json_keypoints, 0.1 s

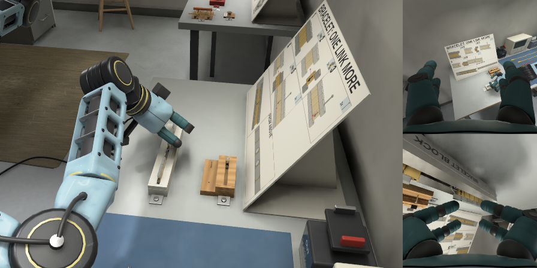R 500 112 45, 56 35 -75, -53 85 0, 30, tips 19 -23 109, 19 23 109, -19 23 109, -19 -23 109. L 386 309 393, 84 -46 -30, -51 -85 -15, 112, tips 19 66 131, 19 -66 131, -19 -66 131, -19 66 131. Base. Camera 461 -543 527, 11 79 -60, 99 -11 3
{"right": {"points": [433.3, 70.3, 135.6, 513.4, 90.9, 45.1, 487.0, 133.2, 45.1], "thumb": [18.6, -22.8, 108.8], "index": [18.6, 23.3, 109.2], "middle": [-18.6, 23.0, 109.3], "ring": [-18.6, -22.7, 108.7]}, "left": {"points": [285.5, 363.7, 428.4, 352.5, 253.1, 383.3, 419.9, 364.6, 402.6], "thumb": [18.6, 66.1, 131.0], "index": [18.6, -66.2, 131.0], "middle": [-18.6, -66.2, 131.0], "ring": [-18.6, 66.2, 131.0]}, "base": [0.0, 0.0, 0.000]}

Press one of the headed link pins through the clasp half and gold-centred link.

{"right": {"points": [432.4, 69.5, 131.2, 513.1, 90.9, 41.5, 486.5, 133.1, 41.6], "thumb": [18.6, -22.9, 108.7], "index": [18.6, 23.6, 109.0], "middle": [-18.6, 23.0, 109.2], "ring": [-18.6, -22.8, 108.6]}, "left": {"points": [285.7, 363.9, 428.2, 352.9, 253.5, 383.0, 420.2, 365.1, 402.5]}}
